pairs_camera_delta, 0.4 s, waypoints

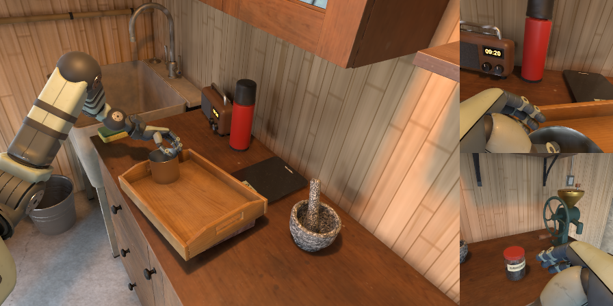R -108 272 362, 22 10 97, 96 16 -24, 81, tips 13 -10 103, 18 89 104, 3 90 105, -11 90 102. L -176 -5 1001, 60 80 -1, -55 41 -73, 27, tips 13 -19 104, 18 -59 105, 3 -60 105, -12 -63 103. Camera 705, 8 -79 -61

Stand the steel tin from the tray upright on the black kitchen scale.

R: position x=+0 y=+0 z=+0 | L: position x=+5 y=+7 z=+0 rotation rx=+0.8 ry=+6.3 rz=+4.5 grip=+1 thumb thumb_x=+0 thumb_y=+0 thumb_z=+0 index index_x=+0 index_y=+0 index_z=+0 middle middle_x=+0 middle_y=+0 middle_z=+0 ring ring_x=+1 ring_y=+2 ring_z=-1
